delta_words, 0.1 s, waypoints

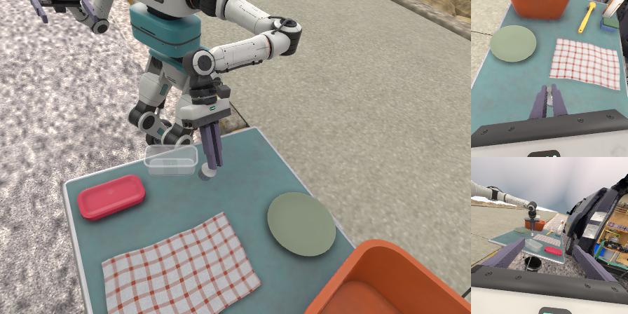R -460 420 887, 58 7 -81, -80 -12 -59, 128. L 26 568 474, 25 85 -46, -69 -18 -70, 13. Camera 708, 11 74 66, 99 -14 0

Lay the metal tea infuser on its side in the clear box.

R right 0 L left 24 up 21 away 20 tipaway 6 ccw 9 tipleft 12 close 5
